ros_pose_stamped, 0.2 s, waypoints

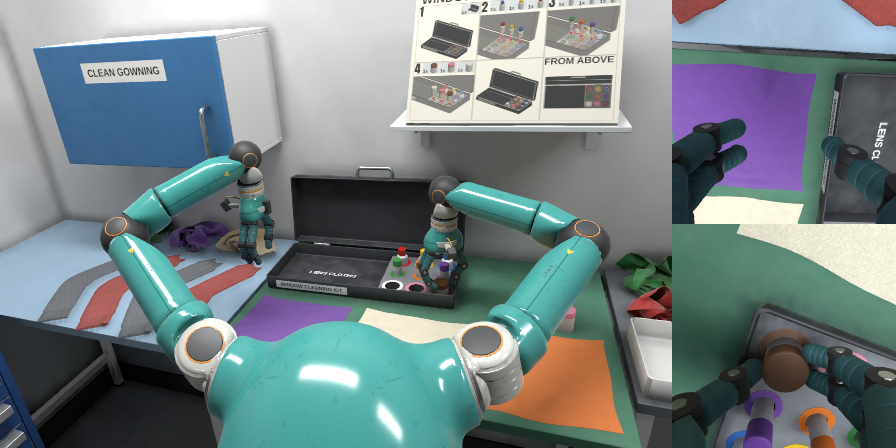R 509 -192 57, 1 2 -100, -22 98 2, 30, tips 0 -24 145, 12 22 147, -12 23 147. L 472 237 168, 0 0 -100, 98 -22 0, 59, tips 0 39 145, 12 -38 147, -12 -37 146. Base. Camera -530 -111 698, 90 14 -42, 12 -99 -8
right_pose: {position: {x: 0.5093, y: -0.1923, z: 0.0572}, orientation: {x: -0.109, y: 0.994, z: 0.010, w: 0.007}}
right_gripper: {position: 0.0298}
right_thumb: {thumb_x: 0.0000, thumb_y: -0.0241, thumb_z: 0.1454}
right_index: {index_x: 0.0115, index_y: 0.0220, index_z: 0.1466}
right_middle: {middle_x: -0.0115, middle_y: 0.0235, middle_z: 0.1467}
left_pose: {position: {x: 0.4723, y: 0.2373, z: 0.1681}, orientation: {x: 0.781, y: 0.625, z: 0.001, w: 0.002}}
left_gripper: {position: 0.0592}
left_thumb: {thumb_x: 0.0000, thumb_y: 0.0387, thumb_z: 0.1451}
left_index: {index_x: 0.0115, index_y: -0.0379, index_z: 0.1466}
left_middle: {middle_x: -0.0115, middle_y: -0.0374, middle_z: 0.1464}
base: {forward: 0.0000, left: 0.0000, turn_left: 0.000}

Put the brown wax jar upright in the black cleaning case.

right_pose: {position: {x: 0.5094, y: -0.1924, z: 0.0564}, orientation: {x: -0.109, y: 0.994, z: 0.010, w: 0.006}}
right_gripper: {position: 0.0358}
right_thumb: {thumb_x: 0.0000, thumb_y: -0.0277, thumb_z: 0.1454}
right_index: {index_x: 0.0115, index_y: 0.0256, index_z: 0.1465}
right_middle: {middle_x: -0.0115, middle_y: 0.0271, middle_z: 0.1466}
left_pose: {position: {x: 0.4725, y: 0.2373, z: 0.1681}, orientation: {x: 0.781, y: 0.625, z: 0.001, w: 0.001}}
left_gripper: {position: 0.0597}
left_thumb: {thumb_x: 0.0000, thumb_y: 0.0389, thumb_z: 0.1451}
left_index: {index_x: 0.0115, index_y: -0.0375, index_z: 0.1467}
left_middle: {middle_x: -0.0115, middle_y: -0.0372, middle_z: 0.1465}
